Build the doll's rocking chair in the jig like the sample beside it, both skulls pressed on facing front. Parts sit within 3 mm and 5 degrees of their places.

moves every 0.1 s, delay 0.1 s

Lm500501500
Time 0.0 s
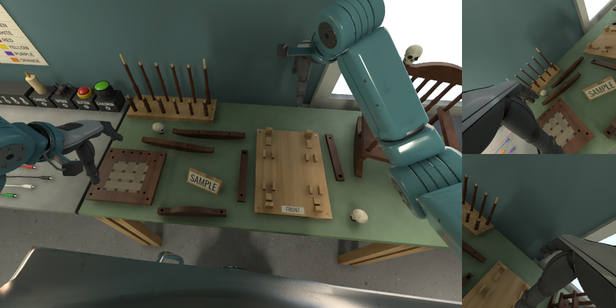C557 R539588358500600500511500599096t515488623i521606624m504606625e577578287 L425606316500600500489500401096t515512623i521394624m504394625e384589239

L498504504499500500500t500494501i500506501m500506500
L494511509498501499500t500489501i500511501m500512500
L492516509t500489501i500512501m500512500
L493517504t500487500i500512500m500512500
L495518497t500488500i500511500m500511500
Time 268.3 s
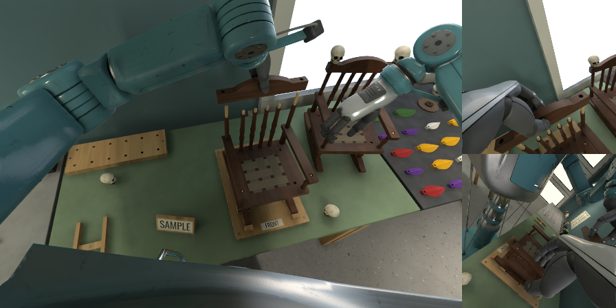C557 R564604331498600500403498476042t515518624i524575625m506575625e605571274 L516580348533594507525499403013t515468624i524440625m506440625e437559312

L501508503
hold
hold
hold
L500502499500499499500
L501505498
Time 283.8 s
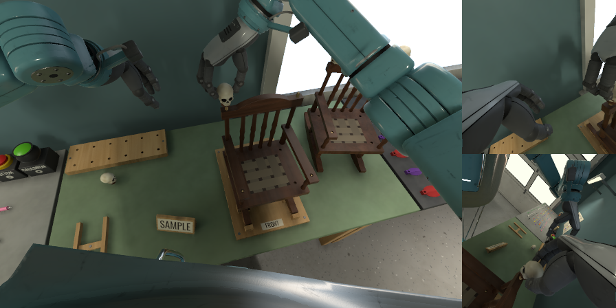C557 R494580344499600500403499476031t515522624i524569625m506569625e559553300 L456580339533594509525500403034t515477624i524429626m507429625e380556284

R501502501498502499500
R501503502498504498500
R501503502499505498500
R501504501499504499500
R501504501
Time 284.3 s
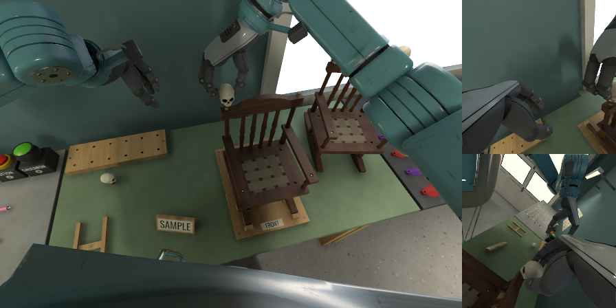C557 R495581344502600497402501482031t515522624i524569625m506569625e559553300 L456580339533594509525500403034t515477624i524429626m507429625e380556284

R500504501
R499504500
R500504499
R500504500
R500505500
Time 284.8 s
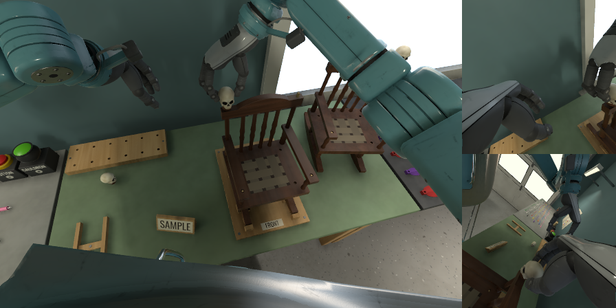C557 R495583345502600497402501483031t515522624i524569625m506569625e559554300 L456580339533594509525500403034t515477624i524429626m507429625e380556284

R500505500
R501503500
R501502500
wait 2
Rt500504500i500498500m500499500
Rt500499500i500500501m500500501
Ri500501500m500501500
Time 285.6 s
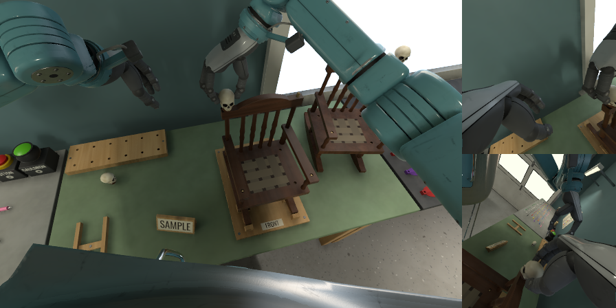C557 R495585345501600497402501483032t515522625i524569626m506569625e559555300 L456580339533594509525500403034t515477624i524429626m507429625e380556284

Rt500498500i500502500m500502500
Rt500498500i500502499m500503499
Rt500497500i500503500m500503500
Rt500495500i500507500m500507500
hold
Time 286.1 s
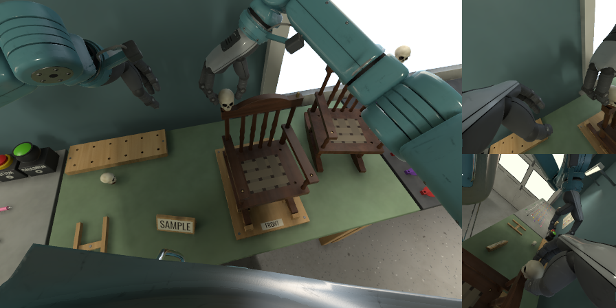C557 R495585345502600497402501483038t515519625i524572625m506572625e559555300 L456580339533594509525500403034t515477624i524429626m507429625e380556284

hold
hold
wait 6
R500499500
R500498500
R500496500
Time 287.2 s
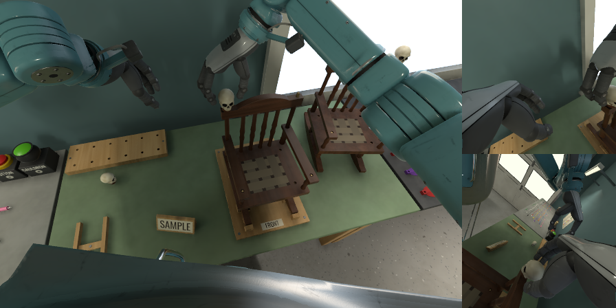C557 R495585345502600497402501483047t515516625i524578626m506577625e559555300 L456580339533594509525500403034t515477624i524429626m507429625e380556284

R500494500
R500493500500500501500
R501492500500500505500
R503492500500500508500t500507500i499494500m500495500
R504493500500501511500
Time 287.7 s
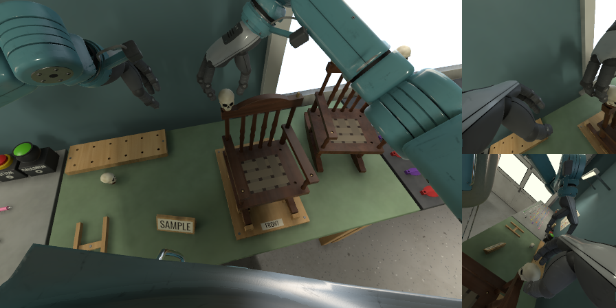C557 R495582345497600497402496483047t515516625i524577626m506577625e560554300 L456580339533594509525500403034t515477624i524429626m507429625e380556284

R503495499500500509500t500507500i500494500
R501498500500500505500t500504500i500496500m500495500
R499499500t501514497i500493499m500494499
R500500500500500500500t500501500i500498500m500499500
Rt500504500i500495500m500496500
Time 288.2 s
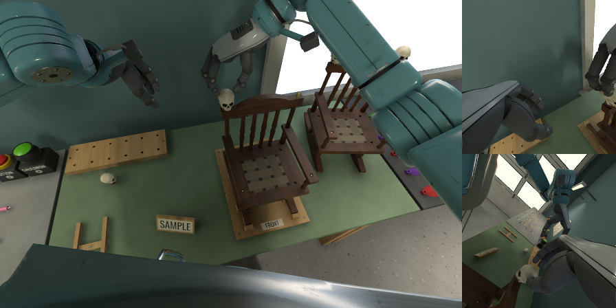C557 R495580344486599497402486483024t515529624i524568625m506569625e563558299 L456580339533594509525500403034t515477624i524429626m507429625e380556284

Ri500496500m500496501
Rt500503500i500495500
Rt500503500m500495500
Rt501514496i499493498m500494497
Rt500501500i500499500m500498500
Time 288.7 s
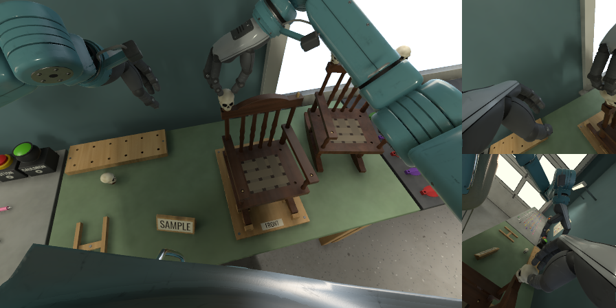C557 R495580344487599497402486483017t515531624i524563625m506563625e563557299 L456580339533594509525500403034t515477624i524429626m507429625e380556284

R499501500t501510497i499494498m500495498
R499503500t502518492i499490496m500490496
R500505499t499495502i501503501m500501501
R501507499t499490503m500505503
R501510500t499485505i500506502m500509504
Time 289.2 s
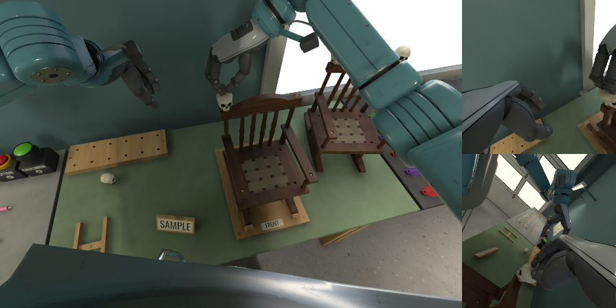C557 R495580344486599498402486483002t516540622i524559624m506556622e563558299 L456580339533594509525500403034t515477624i524429626m507429625e380556284

R502513500t500492502i500503501m500509505
R502515500t500499500i499500500m501510505
R502515500
R502515500t500503499i500498499m501504502
R502515500i500496499m500500501
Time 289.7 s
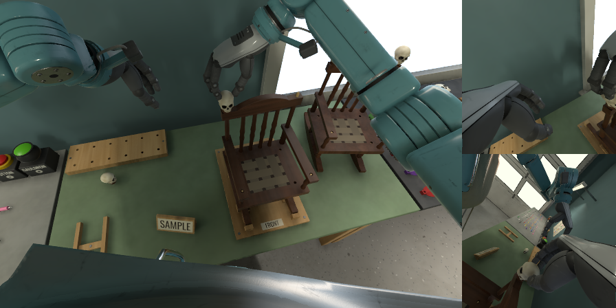C557 R495583344485599498403485483024t514528625i524566626m507567627e564560298 L456580339533594509525500403034t515477624i524429626m507429625e380556284

R502515501t502505499i500495499m500499500
Rt502507499i499496499m500495498
Rt503516496i498491498m499489495
Rt504527491i497486496m499483493
Rt506539483i497479493m499477490
